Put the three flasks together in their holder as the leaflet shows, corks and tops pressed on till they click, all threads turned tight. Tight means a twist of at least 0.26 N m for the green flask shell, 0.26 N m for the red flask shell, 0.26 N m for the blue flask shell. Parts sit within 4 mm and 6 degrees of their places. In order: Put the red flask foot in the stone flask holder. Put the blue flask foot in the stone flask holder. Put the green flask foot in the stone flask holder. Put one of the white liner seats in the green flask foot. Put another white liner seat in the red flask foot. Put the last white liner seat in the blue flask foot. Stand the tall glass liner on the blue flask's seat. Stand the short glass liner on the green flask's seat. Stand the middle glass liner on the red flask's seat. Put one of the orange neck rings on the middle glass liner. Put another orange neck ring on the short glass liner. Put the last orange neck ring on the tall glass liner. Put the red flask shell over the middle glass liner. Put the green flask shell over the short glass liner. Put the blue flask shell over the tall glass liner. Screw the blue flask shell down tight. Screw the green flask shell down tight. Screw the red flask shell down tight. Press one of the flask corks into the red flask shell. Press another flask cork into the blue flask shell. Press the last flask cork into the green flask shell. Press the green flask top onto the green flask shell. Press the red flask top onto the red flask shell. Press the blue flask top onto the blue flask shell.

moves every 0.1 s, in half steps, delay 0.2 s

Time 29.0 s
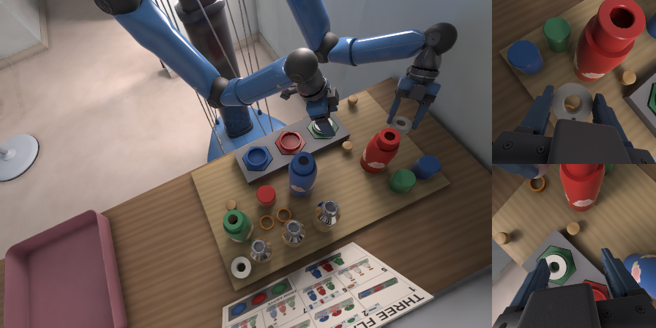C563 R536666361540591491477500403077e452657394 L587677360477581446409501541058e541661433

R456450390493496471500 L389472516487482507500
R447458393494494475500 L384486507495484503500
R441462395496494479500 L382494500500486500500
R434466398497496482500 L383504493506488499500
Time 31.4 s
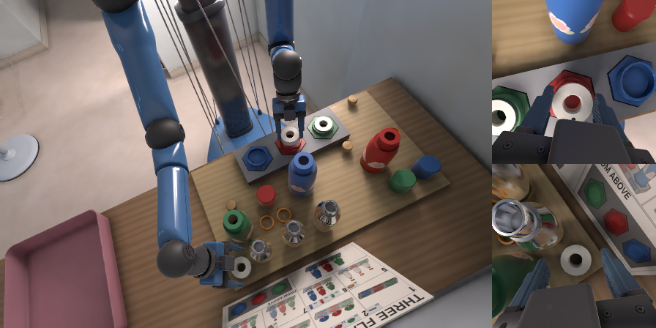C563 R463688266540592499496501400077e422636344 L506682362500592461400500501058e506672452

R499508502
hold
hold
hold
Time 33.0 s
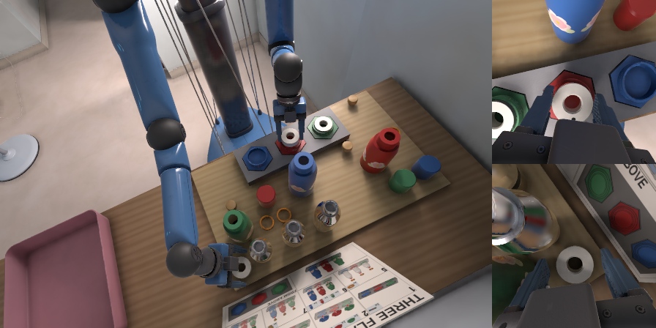C563 R464695266539592498496500400077e423636345 L506685361499592461400500501058e506672452

R499512502 L500514500
R500506500 L500510500
L499506502
hold
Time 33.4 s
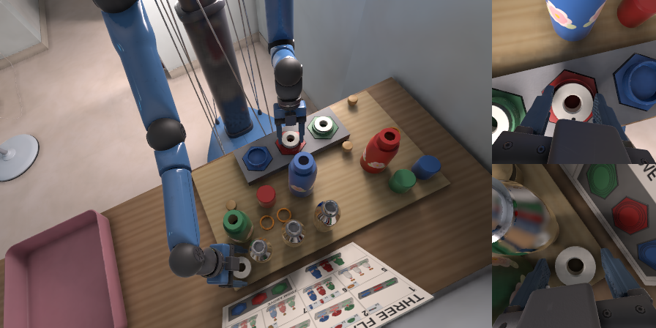C563 R464698266539592498496500400077e423636345 L506688361499592461400500501058e506672454

hold
L500500500
hold
R500500500500500500478 L500500500500500500518
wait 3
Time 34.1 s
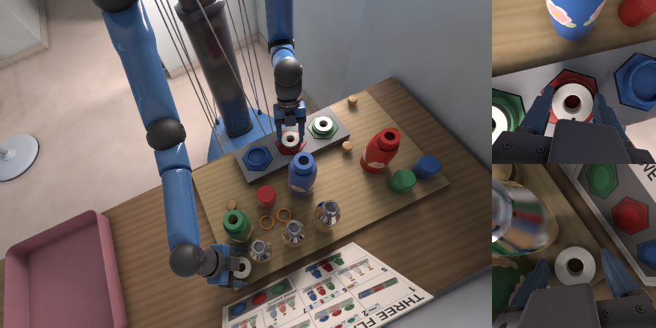C563 R464698266539592498496500400077e423636344 L506689362500592461400500501058e506672455

hold
hold
R500496500 L500496500
R497480500501502498497 L501482498497500500500
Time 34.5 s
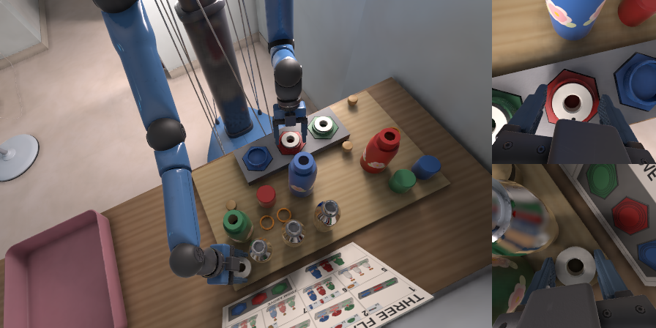C563 R464698266539592498496500400058e423636344 L506689362500592461400500501076e506672455

R494458501500504497500 L501464493494500501475
R483430505499508492500 L503442477490500500500
R472406509500510484500 L507422459484500500500
R465392518499514479500 L509406441482500501500
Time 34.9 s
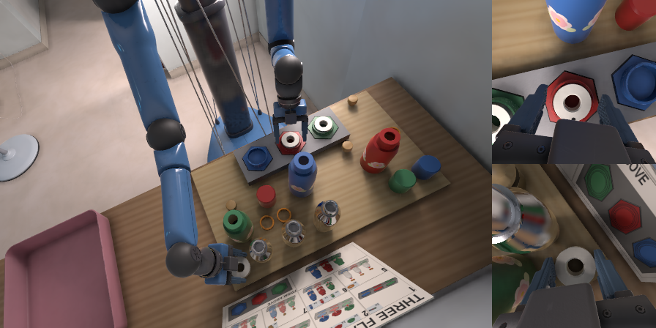C563 R463694266540592497494500400057e422637345 L506685361499591459400500501076e506672454

R463388530498518477500 L511400426483500499500
R471394549496522476500 L512404412484500500500
R484406567496524479500 L515412402484500500500
R505432589497524485500 L521426391484500500500
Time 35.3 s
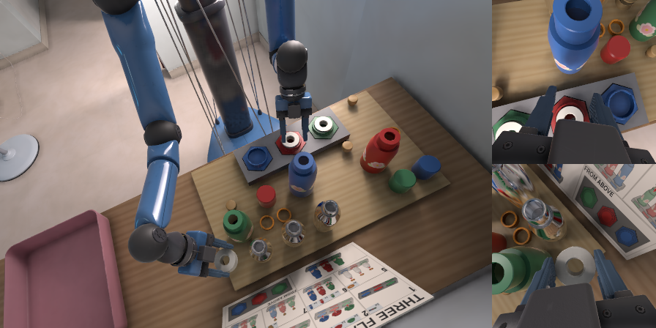C563 R456671269552585491483499401057e415645351 L508666349499586448400500501051e506670437

R521456604499524489500 L525444384483500499500
R533484614499524494500 L531466379483500499500
R539508617502522501500 L537486378484500500500
R545526616505520504500 L541502386484500500500
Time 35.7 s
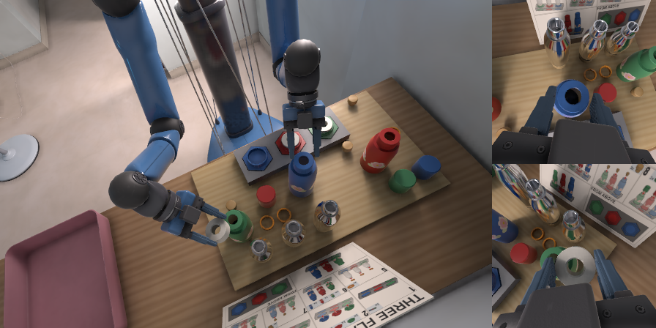C563 R456656288558578478465499406057e413657365 L512650325499579439400500501051e509662415

R546536612507518508500 L539514401486500501500
R544544610507516511500 L529516429489500501500
R544550610508516512500 L520514457490500500500
R543556606510516513500 L509510482
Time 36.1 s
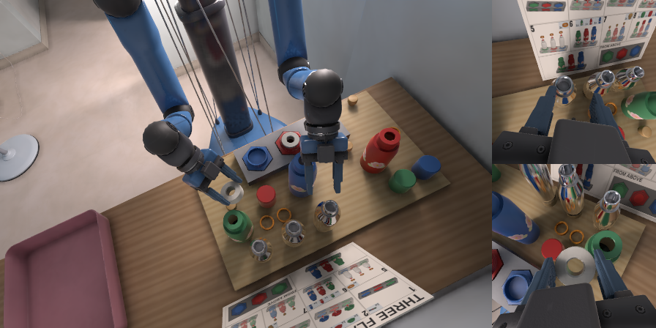C563 R465660312551580470450500413057e416667386 L521649300499572431400500502051e513654404

R539560604510514513500
R534558594513512513500 L499500502
R529554582513512513500
R519542559510512510500
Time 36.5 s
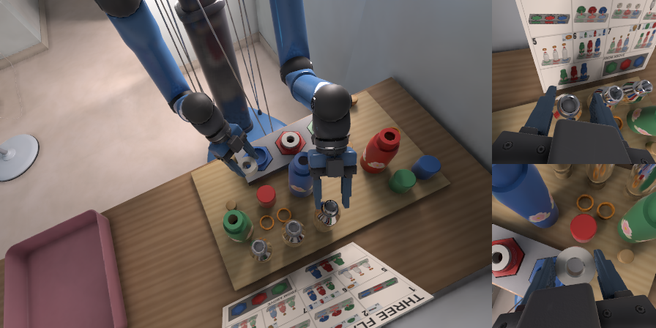C563 R473671333541586470441499419057e414671404 L523651294499570428400500502051e514653403

R511528537507510508500
R505512517
hold
hold
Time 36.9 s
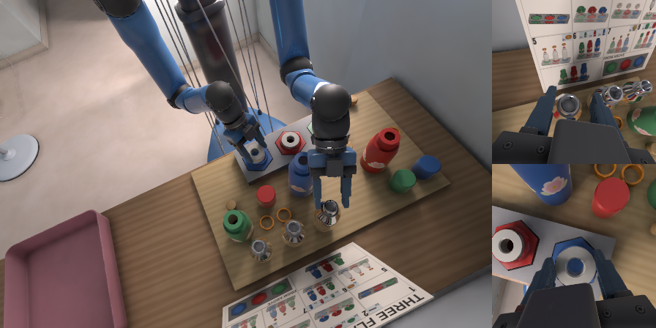C563 R478681349530591473434499425057e412672410 L523651294499569428400500502051e514653403

hold
R500506500 L502512501
R500516500 L506522502500502500500
R499520502 L504528501
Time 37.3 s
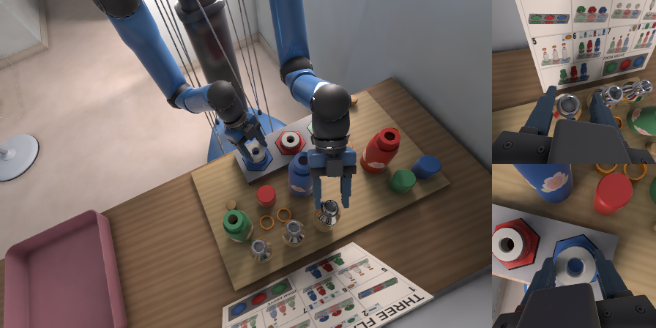C563 R479682350529592473433500426057e412672410 L523651294499569428400500502051e514653403

R499520502 L502528501
R500518500 L499526502
R500514500 L500518500
R500510500
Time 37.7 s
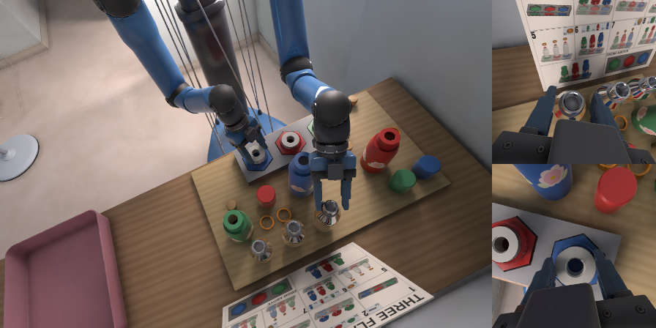C563 R479686350529592473433500426057e410672412 L524657294498570428400500502051e514655405

L500502500
R502502501
hold
hold
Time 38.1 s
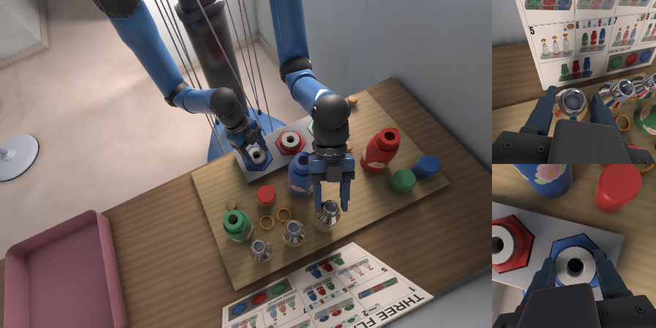C563 R479689350529592473433500426057e409672413 L524659294498569428400500502051e514656406

hold
R500498500500500500519 L499498502500500500478
hold
L500500500
L500500500
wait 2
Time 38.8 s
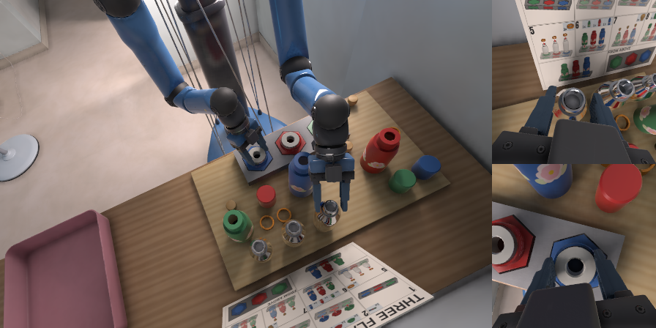C563 R479689350529592473433500426057e409672413 L524659294498569428400500502051e514656406

hold
hold
R498492499
R500478497
R502466481498502496475
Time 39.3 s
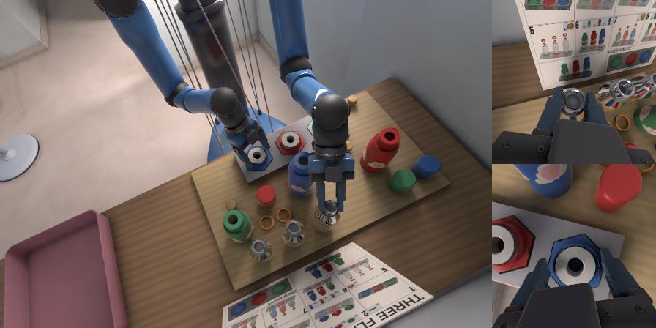C563 R479689350529592473433500426076e409672413 L524659294498569428400500502033e514656406

R505458455497502495500
R508452429495502493500
R511444406493504492500
R510440392492504494500 L500488500
